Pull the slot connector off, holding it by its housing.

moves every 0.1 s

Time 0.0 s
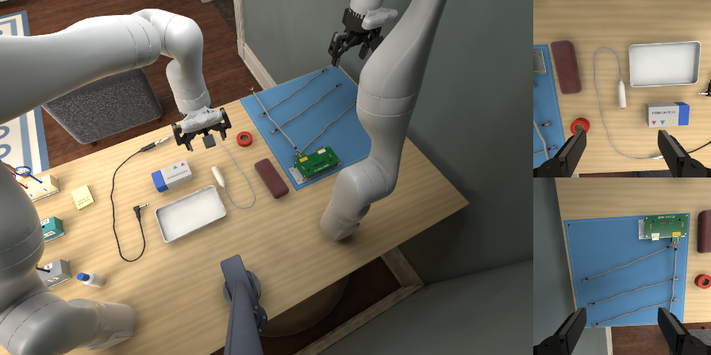C562 R558636421500600500409500459085e540532348 L457656361500600500409500459085e426541297

R500500500500500500471
R497503497
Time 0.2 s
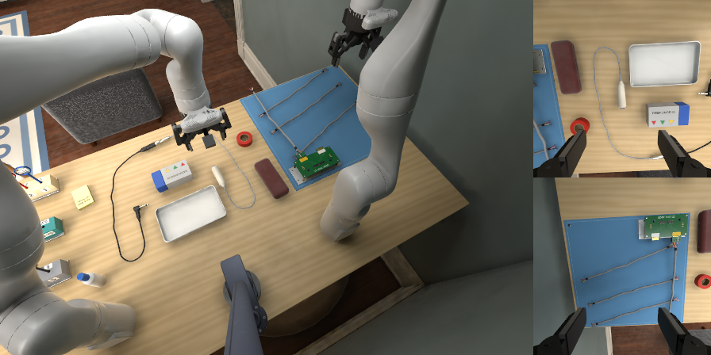C562 R558636421500600500409500459084e540532348 L457656361500600500409500459085e426541297

R493508491
R487515482500499500500
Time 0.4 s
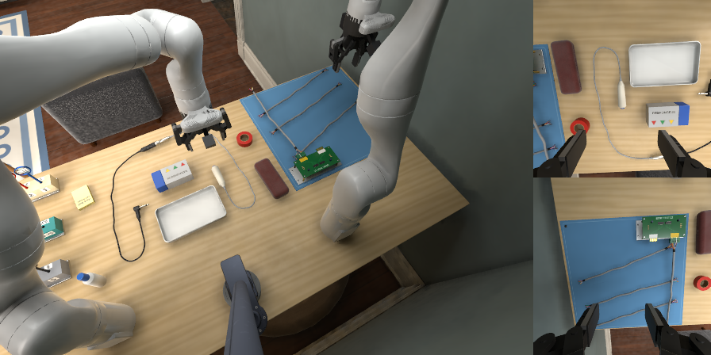C562 R556639418500600500409500459056e540532347 L457656361500600500409500459085e426541297

R482521475
R477526469500499500500
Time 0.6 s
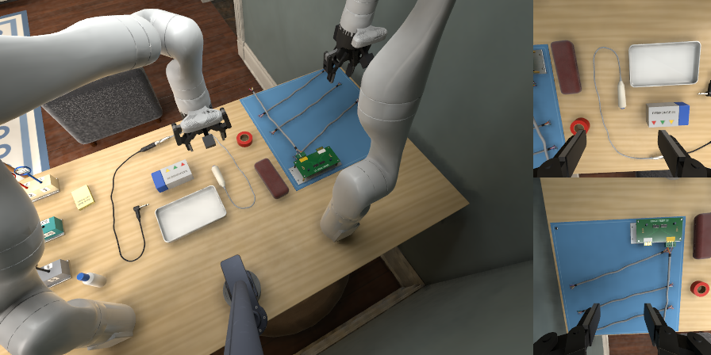C562 R552644412500600500409500458056e540531343 L457656361500600500409500459085e426541297

R476527467
R475528466501498500500
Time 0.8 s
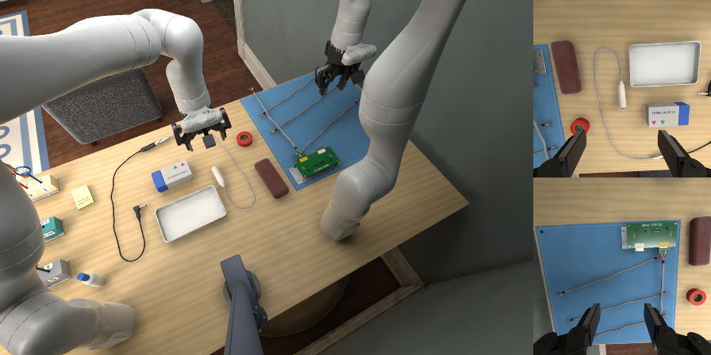C562 R546651404500600500409500458056e540530339 L457656361500600500409500459085e426541297

R475528466
R475528466500499500500
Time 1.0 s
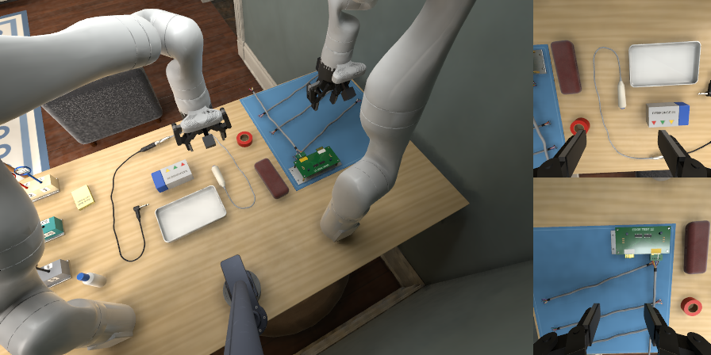C562 R541657397500600500410500457056e541529335 L457656361500600500409500459085e426541297

R475527467
R476529467500499500500
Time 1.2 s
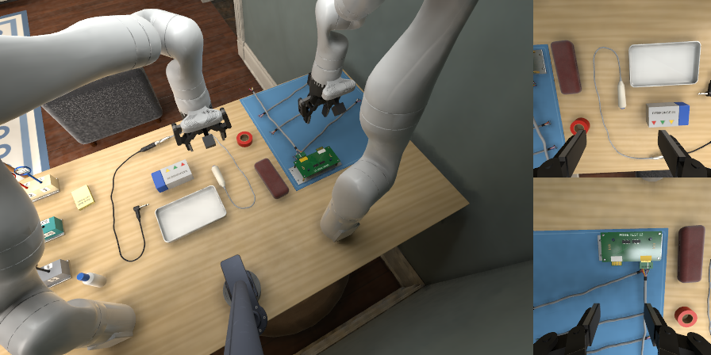C562 R535664389500600500410500456056e540529333 L457656361500600500409500459085e426541297

R478532469500498500500
R481534474
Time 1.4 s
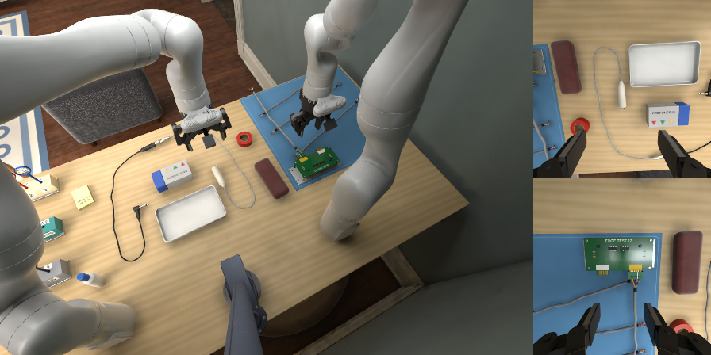C562 R530671382500600500411500455056e538529334 L457656361500600500409500459085e426541297

R485533480
R491527488500499501500
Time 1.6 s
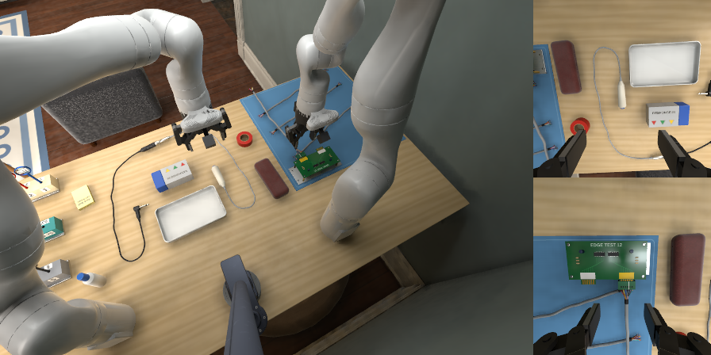C562 R527679378500600500411500454056e533530338 L457656361500600500409500459085e426541297

R496520495
R499511499
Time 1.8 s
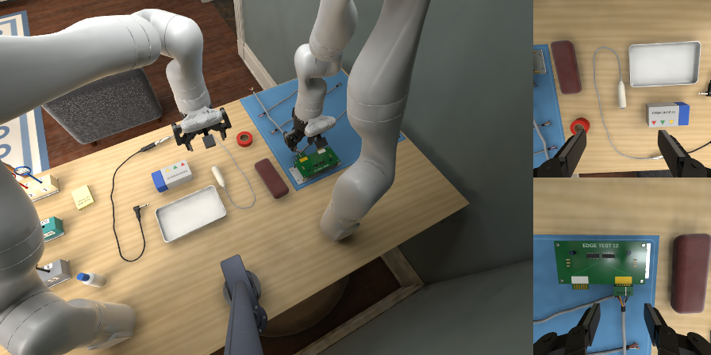C562 R527683378500600500411500454056e531532342 L457656361500600500409500459085e426541297

R501504499500500500500
hold
hold
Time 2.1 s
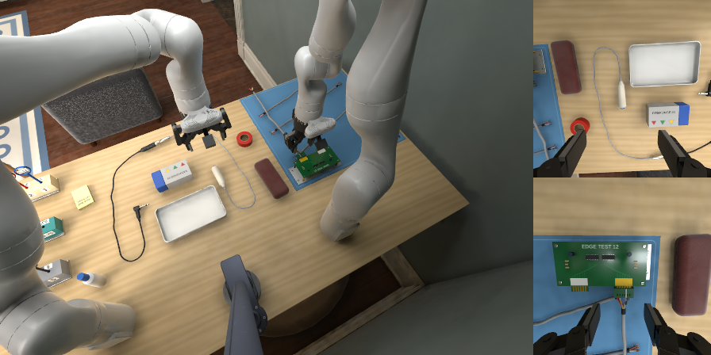C562 R527683378500600500411500454056e530532343 L457656361500600500409500459085e426541297

R499501500
R499506499
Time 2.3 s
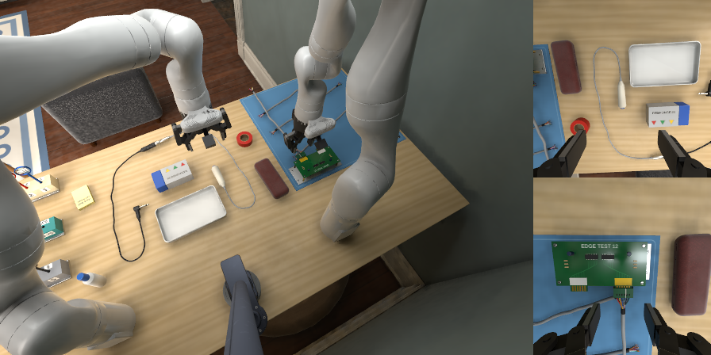C562 R527683378500600500411500454056e530532343 L457656361500600500409500459085e426541297

R500512497
R501516497
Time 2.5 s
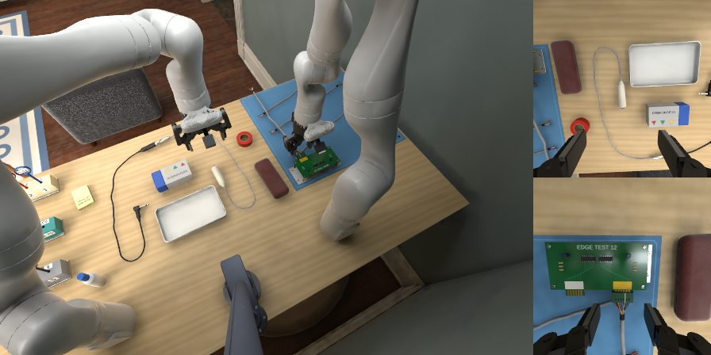C562 R527687377500600500411500454056e528533346 L457656361500600500409500459085e426541297

R501517498
R500514499
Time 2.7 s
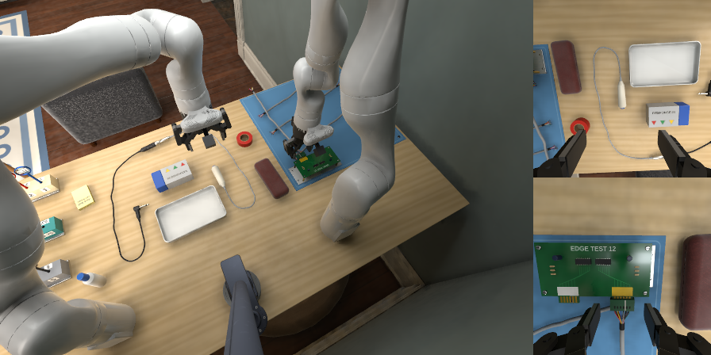C562 R527690377500600500411500454056e527535351 L457656361500600500409500459085e426541297

R500509500
R500505500
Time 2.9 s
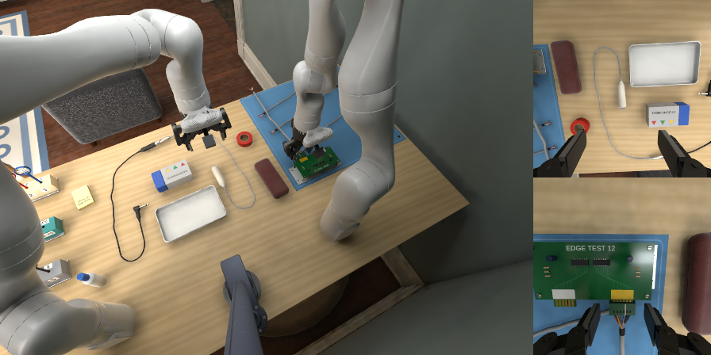C562 R527692377500600500411500454056e526537354 L457656361500600500409500459085e426541297

hold
hold
hold
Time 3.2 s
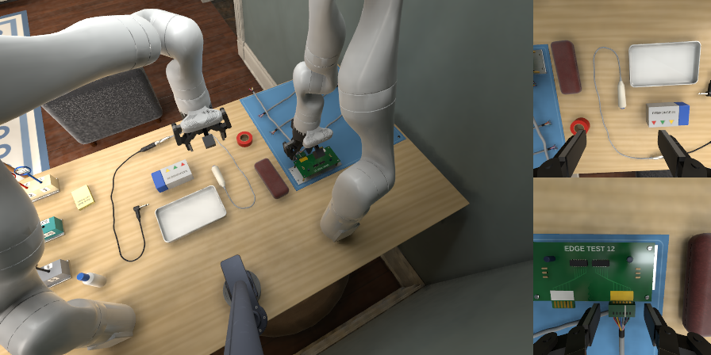C562 R527693377500600500411500454056e526537355 L457656361500600500409500459085e426541297

R500499500500500500460
R500500500500500500460
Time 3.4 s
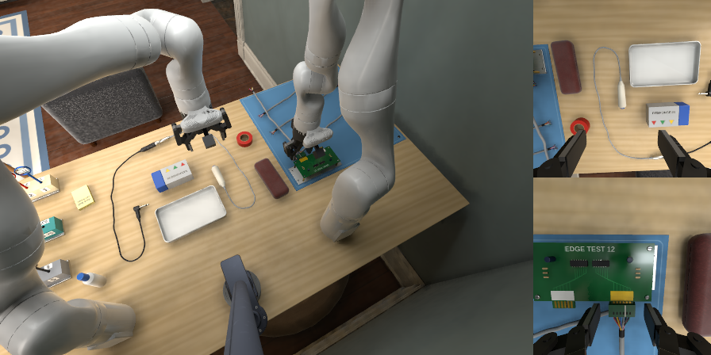C562 R527692377500600500411500454056e526537355 L457656361500600500409500459085e426541297

R500500500500500500460
R501500500500500500460
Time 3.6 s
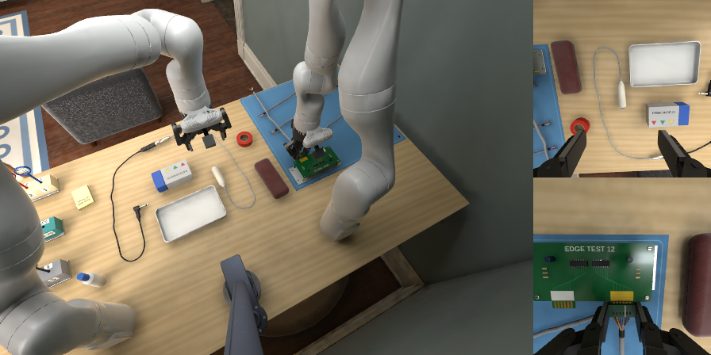C562 R527692377500600500411500454031e526537355 L457656361500600500409500459085e426541297

R500500500500500500467
hold
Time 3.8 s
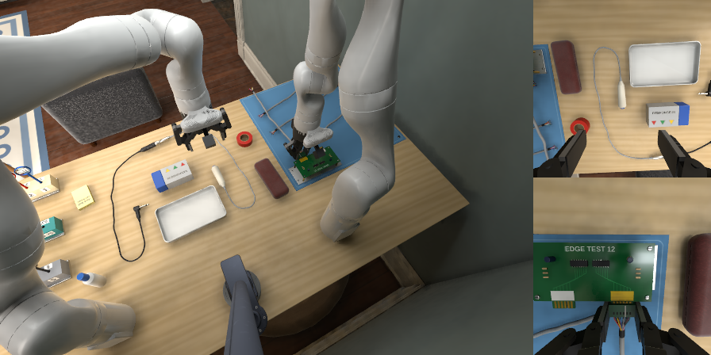C562 R527692377500600500411500454031e527537355 L457656361500600500409500459085e426541297

hold
hold
R499500503
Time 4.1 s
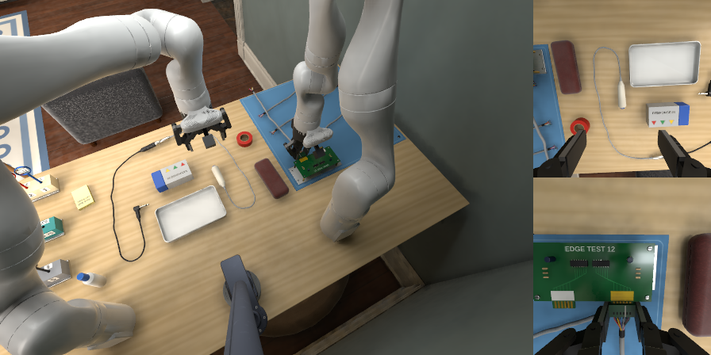C562 R527692377500600500411500454031e526537355 L457656361500600500409500459085e426541297

R497500506
R496500509
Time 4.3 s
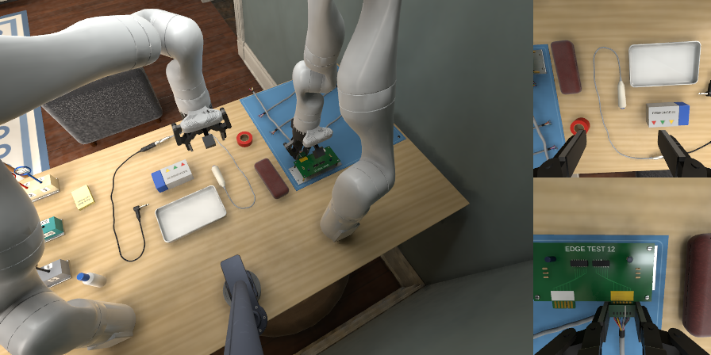C562 R527692377501600498411500454031e526537355 L457656361500600500409500459085e426541297

R494500511
R493500514
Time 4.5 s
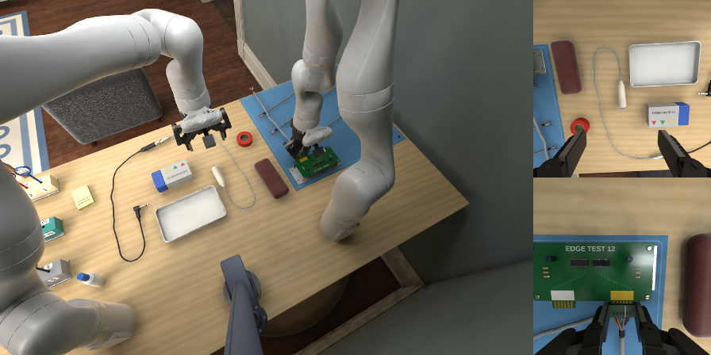C562 R527693377501600498411500454031e525537355 L457656361500600500409500459085e426541297

R492500516
R495500511
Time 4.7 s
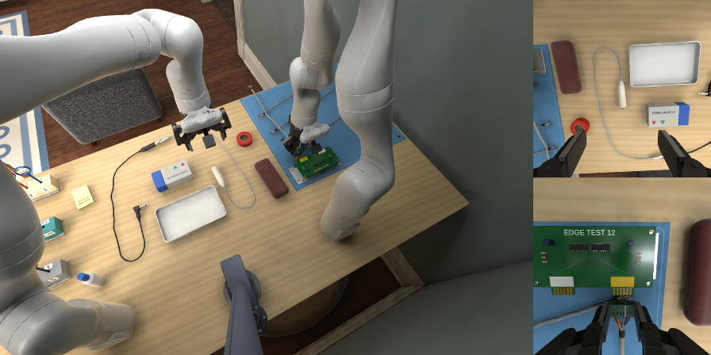C562 R525692381500600500411500454031e524538356 L457656361500600500409500459085e426541297

R497500505
hold
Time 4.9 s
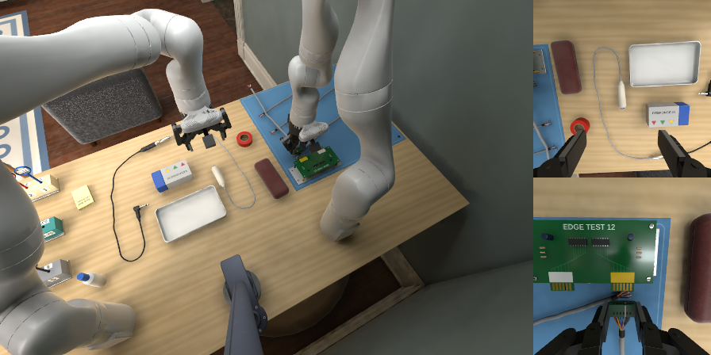C562 R524692382500600500411500454031e524538356 L457656361500600500409500459085e426541297

hold
hold
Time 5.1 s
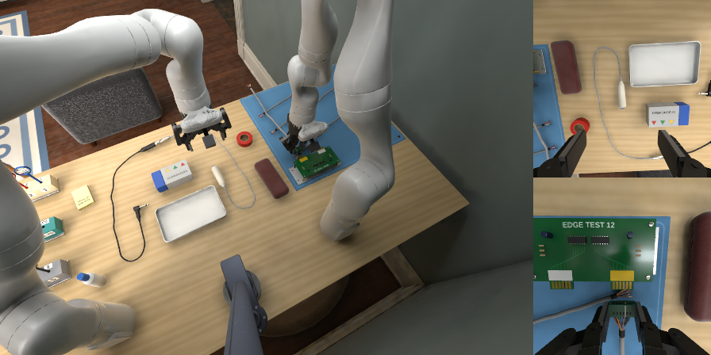C562 R524692382500600500411500454031e524538356 L457656361500600500409500459085e426541297

hold
R496501503
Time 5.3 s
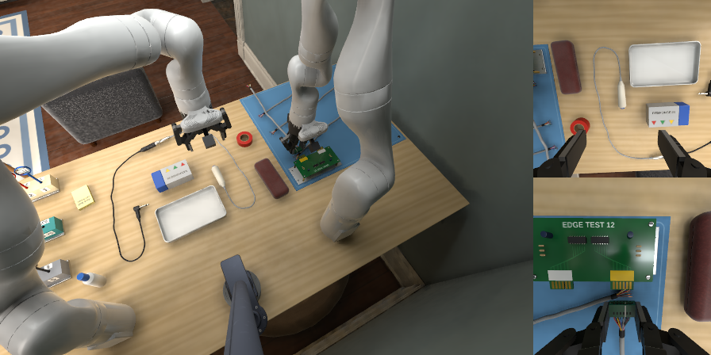C562 R524692382500600500411500454031e524538356 L457656361500600500409500459085e426541297

R491504505500501500500
R489507506
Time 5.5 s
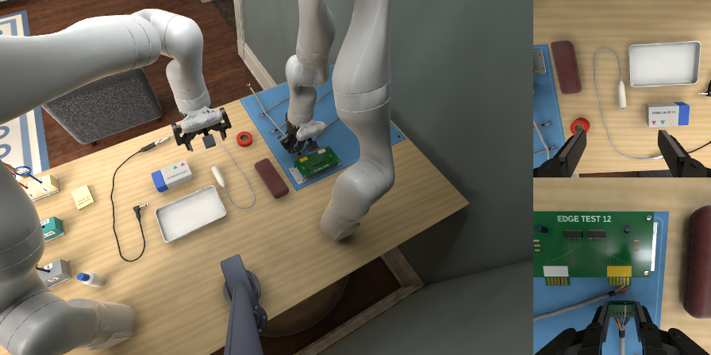C562 R522693383500600500411500455031e522539357 L457656361500600500409500459085e426541297

R490509505500501500500
R492511504500502501500
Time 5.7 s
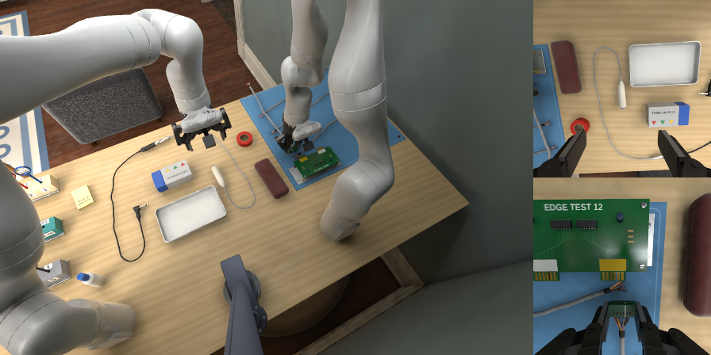C562 R520695384501600500411500455031e519541359 L457656361500600500409500459085e426541297

R496511502501502501500
R499508501
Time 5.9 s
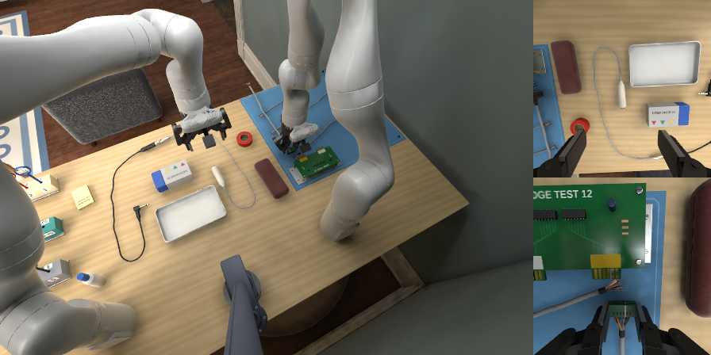C562 R519697385500600500410500456031e518543362 L457656361500600500409500459085e426541297

R500506500500501500500
hold
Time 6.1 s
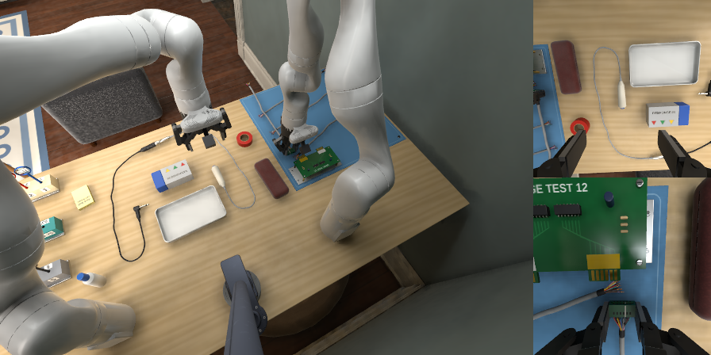C562 R519699385500600500410500457031e518543364 L457656361500600500409500459085e426541297

R500501500
hold
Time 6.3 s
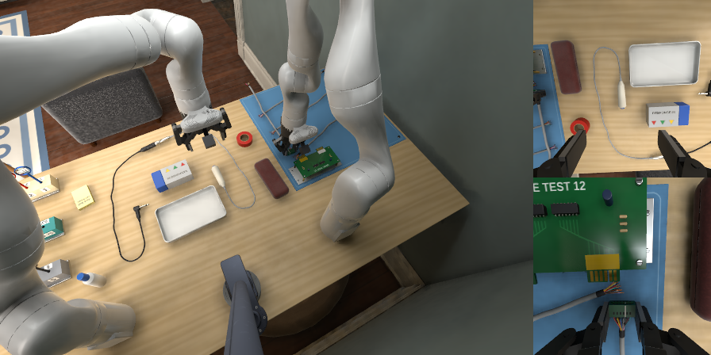C562 R519700385500600500409500458031e518544364 L457656361500600500409500459085e426541297

hold
hold
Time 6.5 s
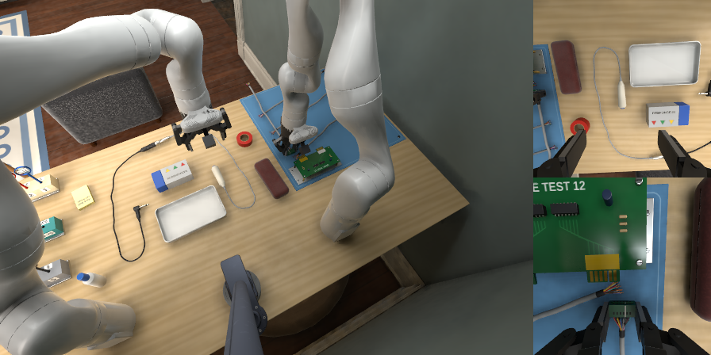C562 R519700385500600500409500458031e518544364 L457656361500600500409500459085e426541297

R500500500500500500517
hold
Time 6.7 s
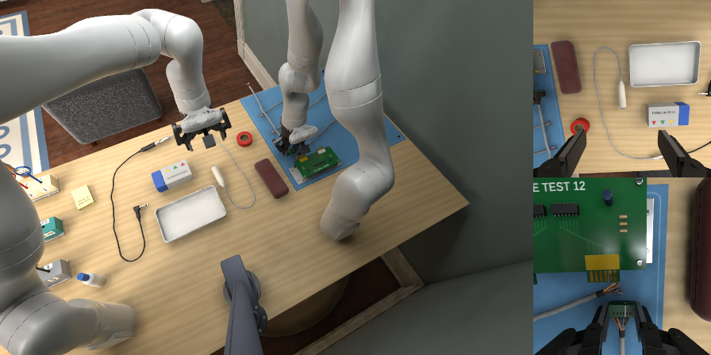C562 R519700385500600500409500458031e518544364 L457656361500600500409500459085e426541297

hold
hold
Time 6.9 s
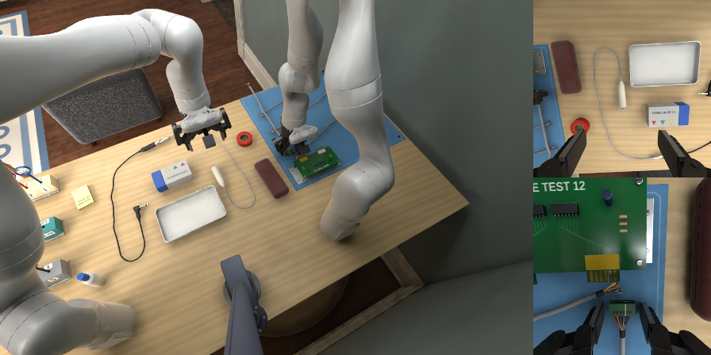C562 R519700385500600500409500458049e518544364 L457656361500600500409500459085e426541297

hold
hold
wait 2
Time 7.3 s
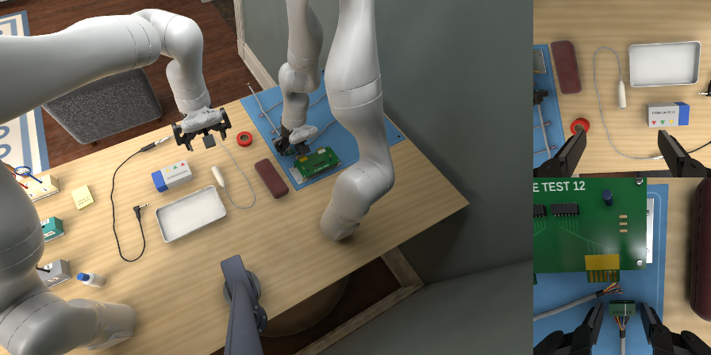C562 R519700385500600500409500458049e518544364 L457656361500600500409500459085e426541297

R500493500
R500484500
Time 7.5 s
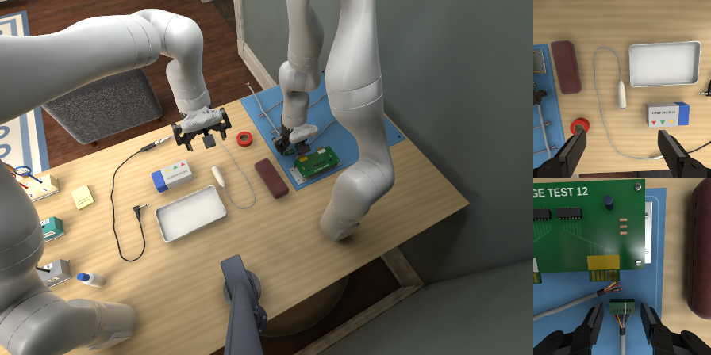C562 R519699385500600500409500458049e518543363 L457656361500600500409500459085e426541297

R499473501e507484470
R500465500
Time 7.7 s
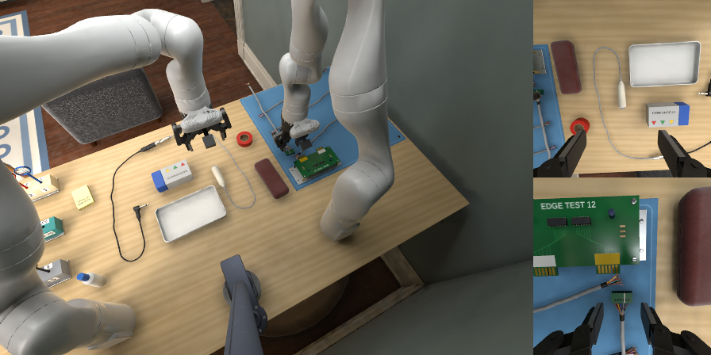C562 R518690385499600500410500457049e520539356 L457656361500600500409500459085e426541297

R500458500
R500457500
